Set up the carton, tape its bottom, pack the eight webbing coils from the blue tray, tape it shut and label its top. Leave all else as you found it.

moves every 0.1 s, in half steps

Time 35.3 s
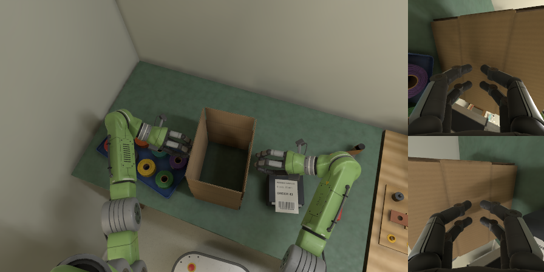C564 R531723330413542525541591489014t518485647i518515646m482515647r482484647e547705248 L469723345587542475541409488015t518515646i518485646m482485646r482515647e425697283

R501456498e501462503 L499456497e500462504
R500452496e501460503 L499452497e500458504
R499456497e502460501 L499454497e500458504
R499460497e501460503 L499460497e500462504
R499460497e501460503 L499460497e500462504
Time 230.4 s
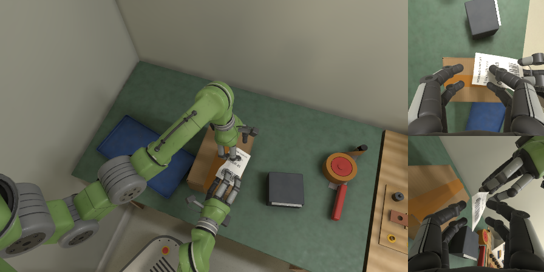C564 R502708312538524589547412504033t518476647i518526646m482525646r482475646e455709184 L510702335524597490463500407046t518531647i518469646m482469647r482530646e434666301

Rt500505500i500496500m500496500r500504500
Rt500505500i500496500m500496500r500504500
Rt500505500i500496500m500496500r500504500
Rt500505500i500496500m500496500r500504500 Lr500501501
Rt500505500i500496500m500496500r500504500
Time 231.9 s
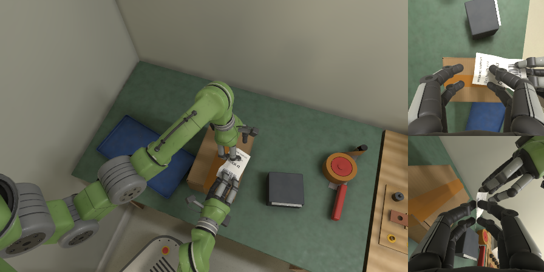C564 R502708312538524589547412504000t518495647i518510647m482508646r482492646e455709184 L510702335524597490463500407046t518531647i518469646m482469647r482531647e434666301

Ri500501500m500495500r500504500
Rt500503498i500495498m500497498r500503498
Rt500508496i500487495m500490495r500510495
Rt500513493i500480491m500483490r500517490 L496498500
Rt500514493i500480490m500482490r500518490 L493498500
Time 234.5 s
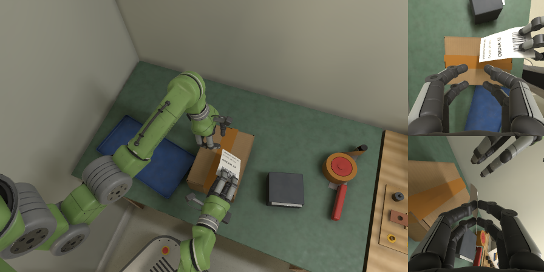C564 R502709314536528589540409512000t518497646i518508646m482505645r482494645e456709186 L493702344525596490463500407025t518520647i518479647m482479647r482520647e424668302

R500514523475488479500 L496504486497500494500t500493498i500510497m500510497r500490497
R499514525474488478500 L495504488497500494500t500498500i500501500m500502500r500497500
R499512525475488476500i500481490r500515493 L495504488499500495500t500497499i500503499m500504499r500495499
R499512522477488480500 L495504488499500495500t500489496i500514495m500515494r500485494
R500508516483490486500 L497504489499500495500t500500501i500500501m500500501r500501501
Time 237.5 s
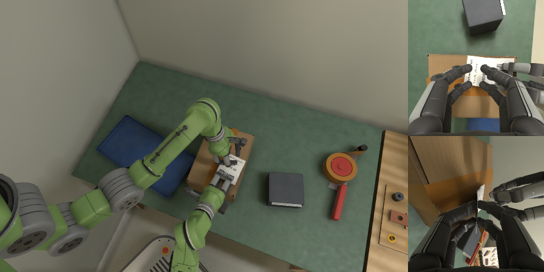C564 R501726318542550576524413543000t518497646i518508646m482505646r482494645e460712196 L506720335531594488463500407014t518515647i518485647m482485647r482515647e427684299

hold
R498500499
L498498499
hold
hold
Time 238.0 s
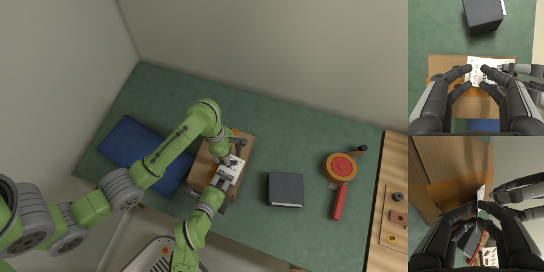C564 R501726318542550576524413543000t518497646i518508646m482505646r482494645e460712196 L506720335532594488463500407014t518515647i518485647m482485647r482515647e427684299

hold
R500498500 L500498500
hold
Rt500514492i500480489r500514494
hold
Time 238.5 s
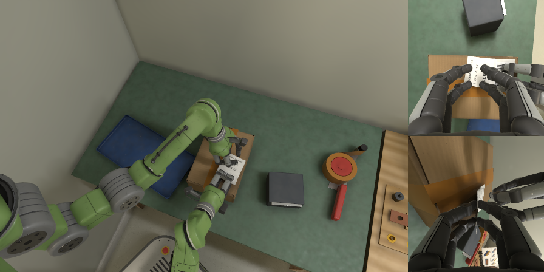C564 R501726318542550576524413543000t518498646i518508646m482505646r482494645e460712196 L507720335532594488463500407014t518515647i518485647m482485647r482515647e427684299

hold
L498508499
L498518499
L498530499
L498534499
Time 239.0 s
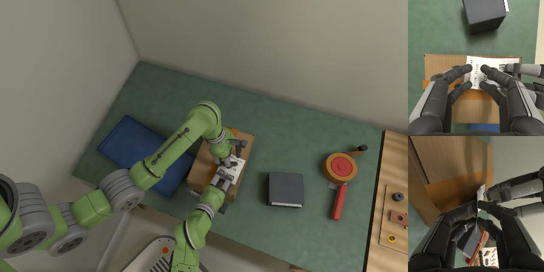C564 R501726318542550576524413543000t518498646i518508646m482505646r482494646e460712196 L507725335531594488463500407014t518515647i518485647m482485647r482515647e427686299

L497532498
L497526498
L498520499
L498516499
L498516496r500502501
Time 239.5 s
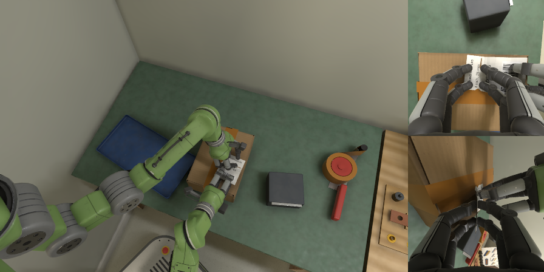C564 R501726318542550576524413544000t518497646i518508646m482506646r482495646e460712197 L507728335532594488463501407014t518515647i518485647m482487646r482514646e426688298

Lm500498501
hold
Lm500497502e501514503
Lr500502502
hold
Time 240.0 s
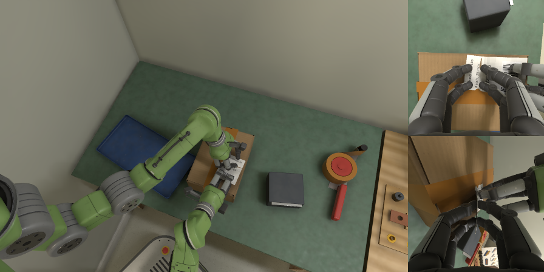C564 R501726318542550576524413544000t518497646i518508646m482506646r482495646e460712197 L507728335532594488463501407014t518515647i518485647m482486646r482514646e427689299

Rt500511495i500485493m500488495r500510496 Lr500503502
Rt500504499i500495498m500496499r500503499 Lm500496502r500503502
R498494499t500499500i500501500m500501500r500499500
R498494499499500502500 Lm500495503
R498494499t500499499i500502500m500502500r500498500 Lr500504503
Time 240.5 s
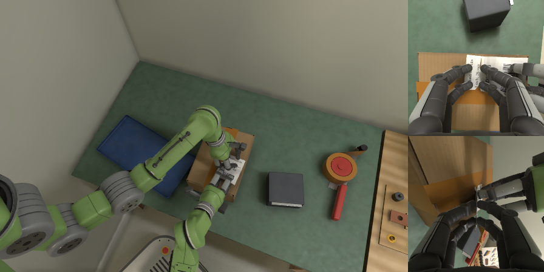C564 R501726318542550576524414544000t518495647i518509646m482507646r482493646e460711197 L507728335532594488463501407014t518515647i518485647m482487646r482514646e427689298

R499494497t500498499i500503500m500502500r500498500 Lm500494503
R499496497t500493499i500506500m500506500r500494500
Rt500488499i500510501m500509500r500488500 Lm500493503r500505502
Rt500488499i500508501r500487500
Rt500491499i500504501r500488500
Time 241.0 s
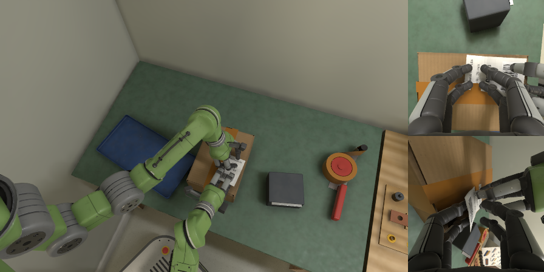C564 R501725318542550576524413544023t518479647i518518647m482516646r482481647e460711197 L507729335532594488463501407014t518515647i518485647m482487646r482514647e427689298

Rm500503500 Lm500492503r500505502
Rt500498499i500499500m500499500r500497500 Lr500505502
Rt500507498i500492497m500492497r500508498
Rt500513497i500485494m500484494r500516495 Lm500491503r500506502
Rt500516496i500481492m500481492r500521493
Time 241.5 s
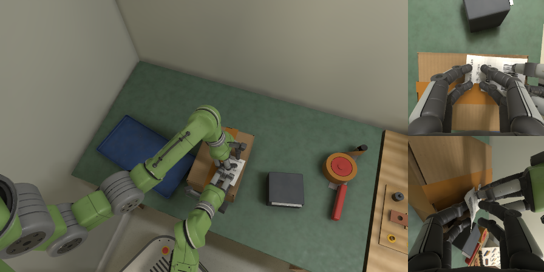C564 R501725318542550576524413544008t518485645i518509643m482507643r482487645e460711197 L507729335532594488463501407014t518515647i518485647m482487646r482514646e427689298

Ri500487495m500487495r500516494 Lm500490503
Rt500505499i500495499m500495499r500508497
Rt500501500i500502502m500499501r500504499 Lm500489503
Rt500499501i500504503m500501502r500501500
Rt500497501i500506503m500503502r500498501 Lm500489503r500506503
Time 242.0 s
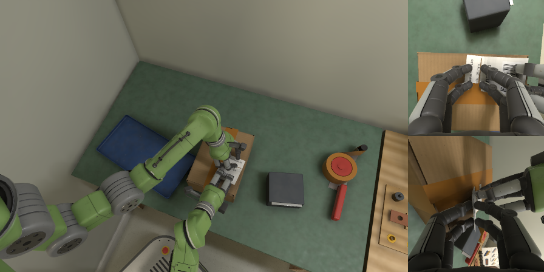C564 R501725318542550576524413544000t518488645i518504643m482504643r482490645e460711197 L507729335532594488463501407014t518515647i518485647m482486646r482514646e427689298

Rt500496501i500506502m500504501r500497501 Lm500489503r500507503
Rt500499501i500503502m500503502r500499501
Ri500502502r500499501 Lm500489503
Rt500501500m500502501 L498514499
Ri500501500 Lr500508503
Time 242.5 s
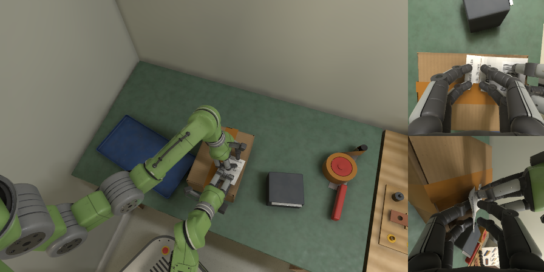C564 R501725318542550576524413544008t519486646i518510646m482508645r482488646e460711197 L507728335532594488463501407014t518515647i518485647m482485646r482514646e427689298

Rt500499500i500501500r500499500
Rm500501501 Lr500508503
hold
hold
Ri500501500 Lr500509504
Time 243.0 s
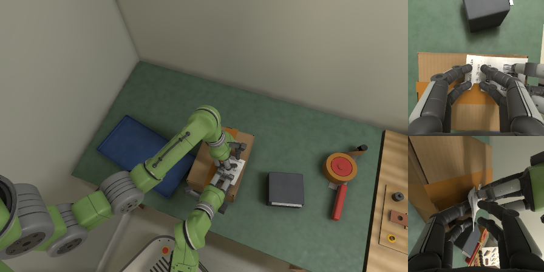C564 R501725318542550576524413544010t519485646i518511646m482510646r482487646e460711197 L507728335532594488463501407014t518515647i518485647m482484646r482514646e427689298

R502502501
hold
R502500501 Lm500492503r500509503
Lm500493503
Lm500494503r500510503
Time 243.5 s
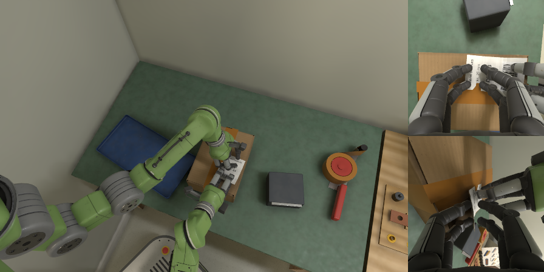C564 R501725318542550576524413544010t519485646i518512646m482510646r482487646e460711197 L507728335532594488463501407014t518515647i518485647m482483647r482514647e427689299

Lm500494503
R498500496 Lm500494503
R496500491 Lm500494503
R493500484t500498500i500502500m500502500r500498500
R488498477t500498500i500503500m500503500r500498500 Lm500494502
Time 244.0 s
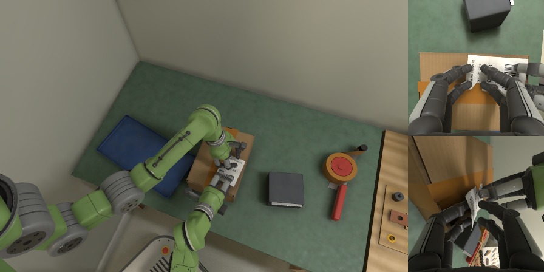C564 R500726317542550576524414544013t518483647i518512646m482510646r482485647e460711196 L507728336532594488463501407014t518515647i518485647m482485647r482518647e427689299

R481496468t500498499i500504500m500504500r500498499 Lr500507502
R478494462t500497499i500506500m500506500r500496499
R477486457t500497498i500506500m500508500r500495499 Lm500497500r500499501
R478480458t500498500r500496500 Lm500499500r500497501
R483478469 Lm500501500r500496501
